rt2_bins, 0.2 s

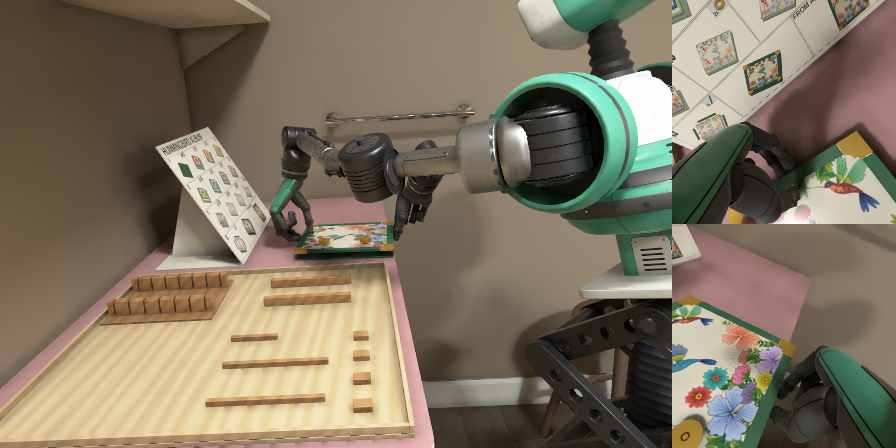R 543 42 22, 22 20 -95, 69 -72 1, 2, tips 15 35 124, 16 59 125, 6 44 72, -10 40 64, -22 39 58. L 703 190 31, -30 -30 -91, -66 -62 42, 18, tips 15 -29 124, 24 -63 124, 6 -62 124, -10 -40 66, -21 -39 59. Base. Camera -300 965 385, 73 -64 -26, -67 -74 -7

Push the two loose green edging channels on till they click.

0 129 129 128 128 128 128 242 128 128 129 128 128 128 128 128 128 128 128 128 128 128 128 127 127 128 128 128 128 201 128 128 128 128 127 129 128 128 128 128 128 128 128 128 128 128 128 128
